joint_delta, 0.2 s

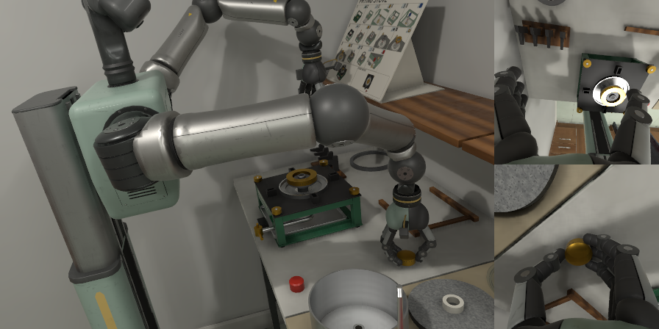R joints 97 22 -124 75 -61 14 -5, 613 -187 822, -1 0 -100, -86 50 0, 37, tips 0 -25 144, 23 18 145, 0 29 147, -23 20 145. L joints 137 30 -138 91 -69 39 -126, 576 269 1091, 0 0 -100, 4 -100 0, 126, tips 0 87 138, 23 -85 140, 0 -86 140, -23 -85 140. Torso joints 718. Base. Camera 191 -912 1448, 10 92 -38, 97 -18 -17

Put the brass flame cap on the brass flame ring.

R536506522541470508516486t500511497i500499500m500486497r500498500 L501501500502500499500499t500500500i500500500m500500500r500500500 B500500500
